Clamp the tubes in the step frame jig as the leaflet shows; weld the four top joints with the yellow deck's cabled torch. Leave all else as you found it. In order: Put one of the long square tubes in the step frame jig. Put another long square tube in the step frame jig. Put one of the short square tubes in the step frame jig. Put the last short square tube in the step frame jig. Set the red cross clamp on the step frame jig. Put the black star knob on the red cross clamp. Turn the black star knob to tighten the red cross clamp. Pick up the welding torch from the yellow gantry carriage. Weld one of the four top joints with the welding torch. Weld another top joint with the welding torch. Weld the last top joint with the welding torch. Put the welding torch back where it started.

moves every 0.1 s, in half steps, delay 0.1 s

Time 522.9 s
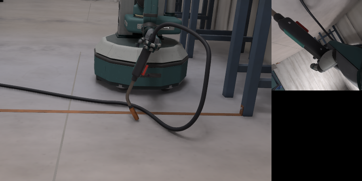C520 R517573607448490415579533448008t514527624i521552615m505546607e522477679

hold
hold
hold
hold
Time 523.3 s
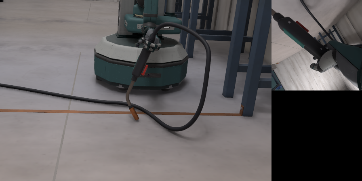C520 R517573607448490415579533448007t514527624i522551616m505546607e522477679

hold
hold
hold
hold
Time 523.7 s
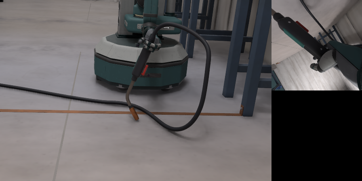C520 R517573607448490415579533448007t514527624i522551616m505546607e522477679

Ri499495498
Ri499495499
Ri499496499
hold
